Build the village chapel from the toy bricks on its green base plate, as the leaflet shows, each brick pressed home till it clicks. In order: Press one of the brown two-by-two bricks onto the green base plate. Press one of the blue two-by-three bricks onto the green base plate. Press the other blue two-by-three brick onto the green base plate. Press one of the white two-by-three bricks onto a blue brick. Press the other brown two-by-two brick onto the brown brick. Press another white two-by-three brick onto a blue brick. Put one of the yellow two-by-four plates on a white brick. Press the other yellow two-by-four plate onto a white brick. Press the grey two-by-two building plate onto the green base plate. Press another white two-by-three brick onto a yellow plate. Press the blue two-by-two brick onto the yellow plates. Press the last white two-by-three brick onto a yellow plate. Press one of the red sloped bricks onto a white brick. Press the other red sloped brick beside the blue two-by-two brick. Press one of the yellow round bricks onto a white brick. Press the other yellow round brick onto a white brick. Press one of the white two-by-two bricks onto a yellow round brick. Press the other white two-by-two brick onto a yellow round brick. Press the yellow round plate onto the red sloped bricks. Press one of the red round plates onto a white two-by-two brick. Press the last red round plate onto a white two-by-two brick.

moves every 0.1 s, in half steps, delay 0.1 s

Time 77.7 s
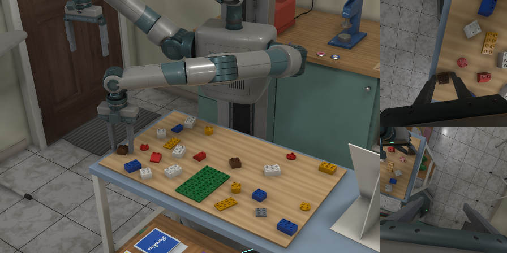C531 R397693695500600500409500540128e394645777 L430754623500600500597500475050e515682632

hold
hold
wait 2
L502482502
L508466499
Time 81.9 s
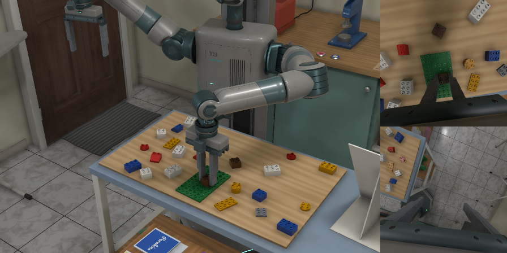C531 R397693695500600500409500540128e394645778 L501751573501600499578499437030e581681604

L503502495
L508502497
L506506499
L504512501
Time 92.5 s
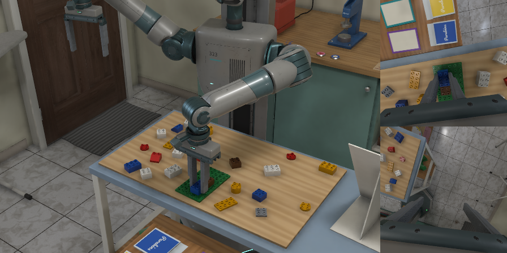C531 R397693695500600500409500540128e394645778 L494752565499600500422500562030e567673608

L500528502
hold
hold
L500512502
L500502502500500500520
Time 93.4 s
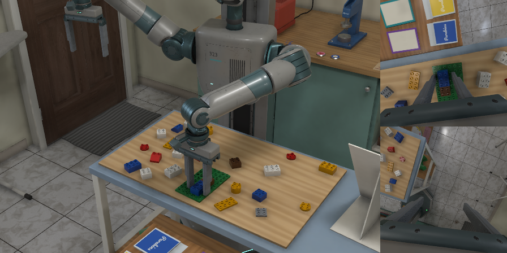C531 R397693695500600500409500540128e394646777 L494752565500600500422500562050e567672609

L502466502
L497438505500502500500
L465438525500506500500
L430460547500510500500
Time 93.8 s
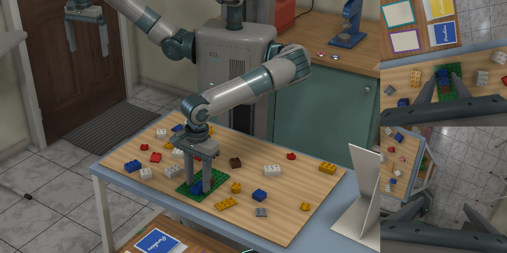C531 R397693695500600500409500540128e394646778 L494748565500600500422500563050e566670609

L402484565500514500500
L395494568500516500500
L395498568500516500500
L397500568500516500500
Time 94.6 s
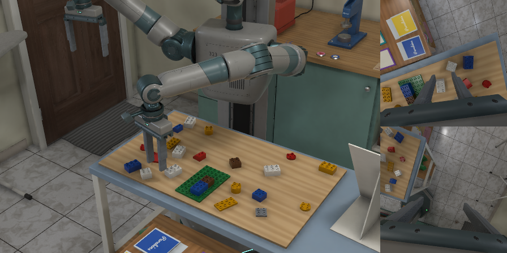C531 R397693695500600500409500540128e394645777 L459743587500600501434500575050e538671620

L413516557500512500500
L434514544500510502500
L463510526
L488504512
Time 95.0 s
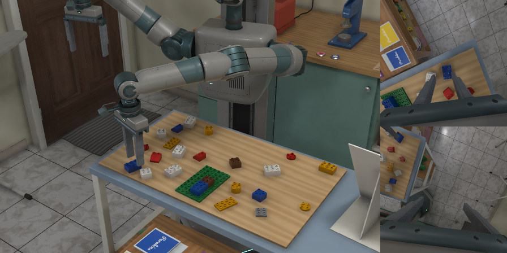C531 R397693695500600500409500540128e394645777 L442746597501600500441500580050e522676628

hold
hold
hold
L502514500
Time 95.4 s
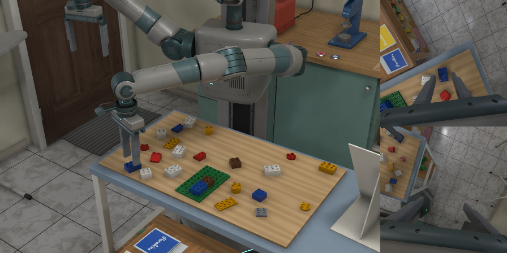C531 R397693695500600500409500540128e394645777 L441747598500600500441500581050e521677629

L502530500
L504536499
L504528501
L504516501
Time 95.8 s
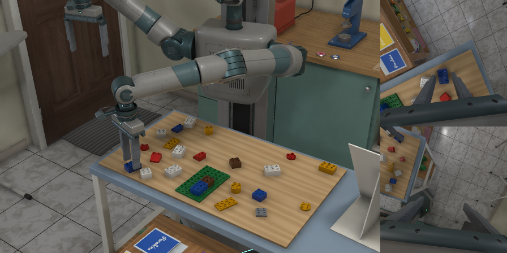C531 R397693695500600500409500540128e394645777 L440751598500600500441500581050e521679628

L503506504
hold
L502500502
L502498502500500500468
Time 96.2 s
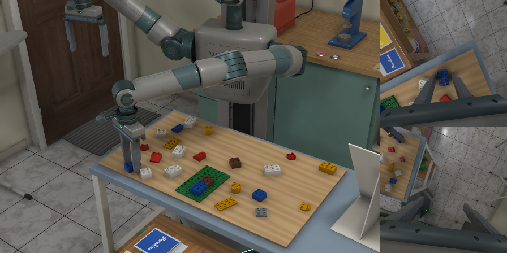C531 R397693695500600500409500540128e394645777 L440753598500600500441500581050e521680627

hold
hold
hold
hold
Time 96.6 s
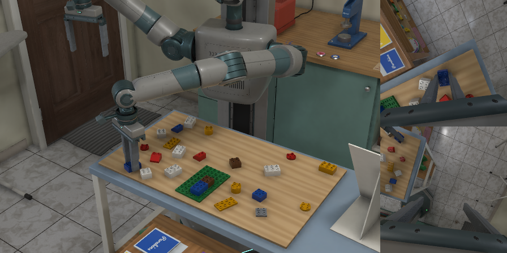C531 R397693695500600500409500540128e394645777 L440754598500600500441500581030e521680627

hold
L504464501
L510434501
L541432492500496500500
L580458482500490500500
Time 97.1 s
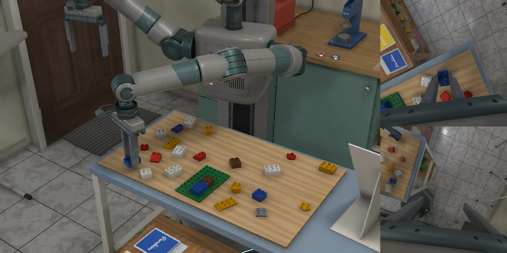C531 R397693695500600500409500540128e394645777 L441747598500600500441500581030e521677628

L607478472500488500500
L617488471502488500500
L617494472502488500500e603466460
L616496475502486500500
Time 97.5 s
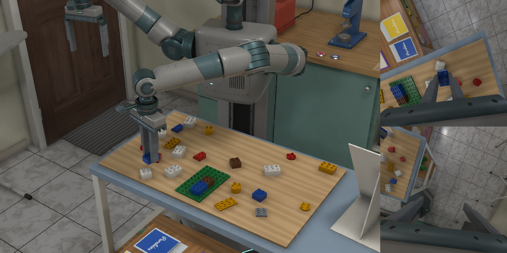C531 R397693695500600500409500540128e394645777 L457743594499600500436500577030e538669621

L614496475500486500500
L613496473500486500500
L615498471502488498500
L615500471502488500500
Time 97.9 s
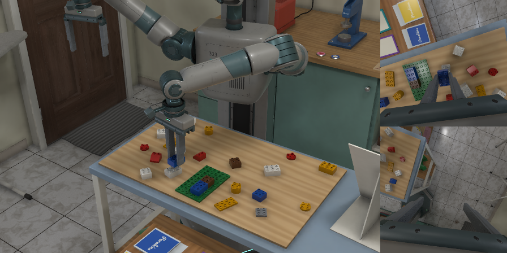C531 R397693695500600500409500540128e394645778 L479742588499600499429500571030e558663615

L615502473502488500500e595490488
L611504473500486500500e594492492
L596504478500488498500e578496494
L576506483500492498500e558502495
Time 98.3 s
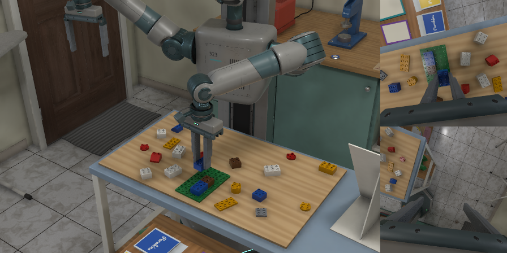C531 R397693695500600500409500540128e394646777 L500743583499600500424499565030e577660613

L545504491
L522502497500498500500
hold
hold
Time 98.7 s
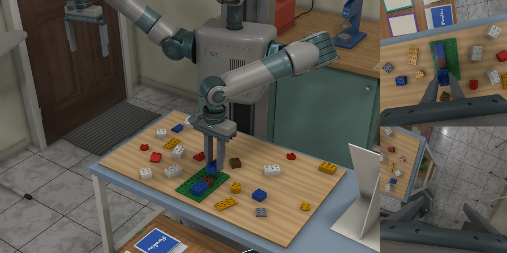C531 R397693695500600500409500540128e394646778 L507744581499600500422500563030e585660612

hold
L502516500
L502534500
L502538500
L500526500
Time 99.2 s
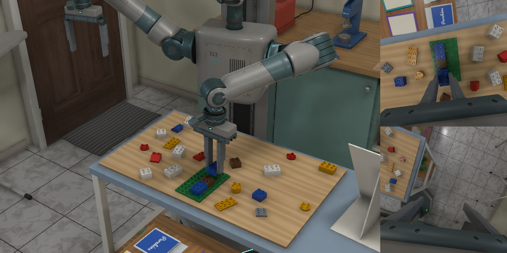C531 R397693695500600500409500540128e394646777 L507746581499600500422500563030e585662611

L500514500
L500508500
L500504500
L498502500
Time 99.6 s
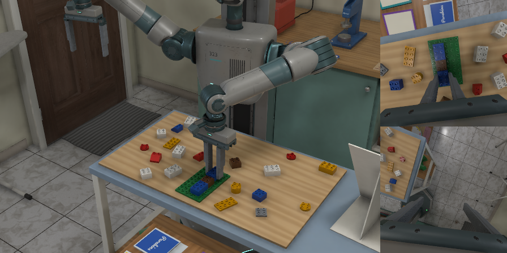C531 R397693695500600500409500540128e394645778 L507751581499600500422500563030e585664611

hold
L502502498
L505502495
hold
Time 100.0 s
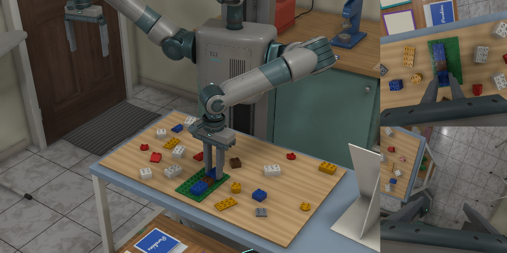C531 R397693695500600500409500540128e394645777 L506751581500600500422500563030e584664610

L506504497
L502506502
L502518502
L502528502
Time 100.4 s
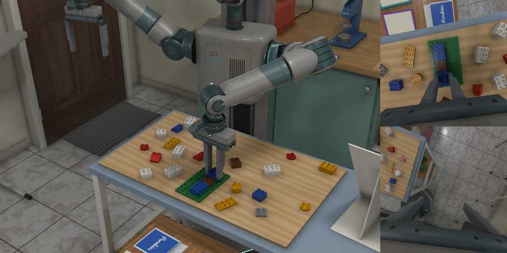C531 R397693695500600500409500540128e394645777 L507751580500600500422500563030e585664610

L502530502
hold
hold
hold
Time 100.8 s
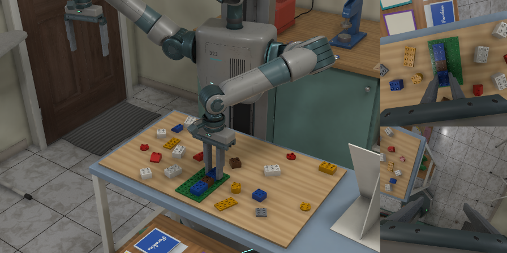C531 R397693695500600500409500540128e394645777 L507751580500600499422501563030e584664610

hold
L504512501
L504498501
L504496501
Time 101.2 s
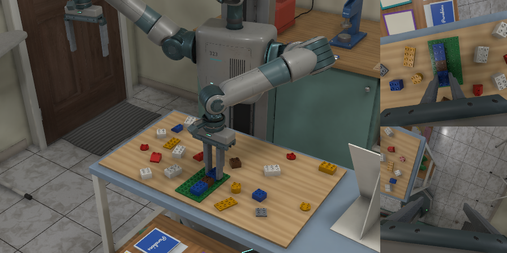C531 R397693695500600500409500540128e394645777 L507751580500600500422500563030e584664610

L504498501
L504498499
L504498499
hold
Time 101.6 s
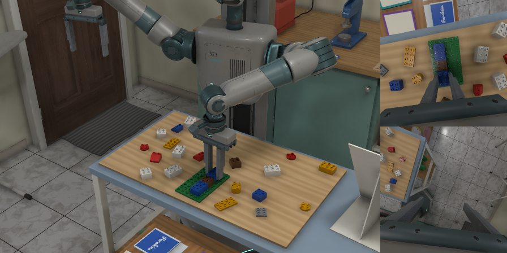C531 R397693695500600500409500540128e394645777 L507751580499600500422500563030e585664610

L502500500
L500500502
L498500502
L499500506
L503500506
L507500505
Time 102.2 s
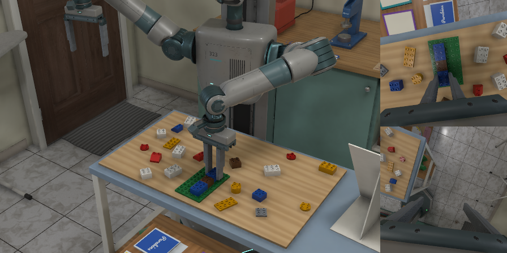C531 R397693695500600500409500540128e394645778 L507751580500600500422500563030e585664610

hold
L508500499
L505500495
L501506496
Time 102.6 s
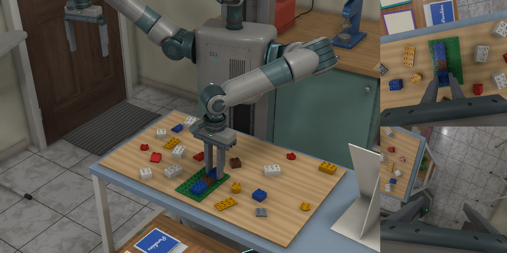C531 R397693695500600500409500540128e394645778 L507751581499600500422499563030e585664610

L500512500
L498520502
L500526502
L500526502
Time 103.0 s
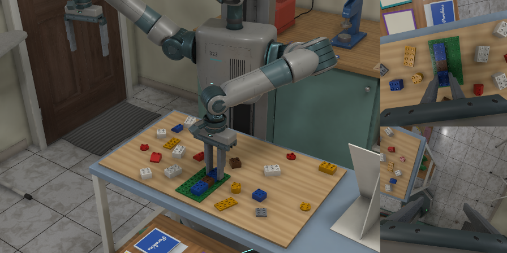C531 R397693695500600500409500540128e394645777 L507752580500600500422500563030e585665610

L500522502
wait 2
L500512502
L500502502500500500520
L500500502
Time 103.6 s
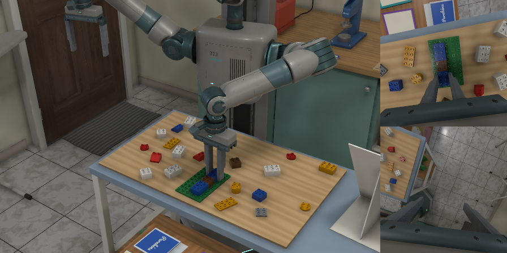C531 R397693695500600500409500540128e394645777 L507752580500600500422500563030e585665610

hold
hold
L502492502
L502466502e495484507
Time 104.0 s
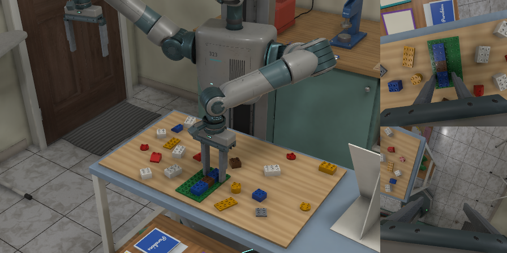C531 R397693695500600500409500540128e394646777 L507752580500600500422500563050e585665610

L508438501500502500500e504472514
L542438508500520500500e538474513
L579460515500538500500e578490509
L608484518500552500500e604504507
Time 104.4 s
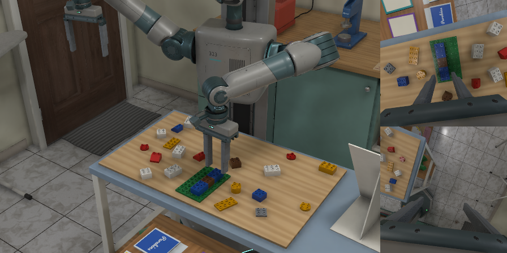C531 R397693695500600500409500540128e394645778 L511744581500600500427500568050e587661612

L616496517500556500500e610512508
L616500519502556500500e611518512
L614504519502556500500
L612508520502556500500
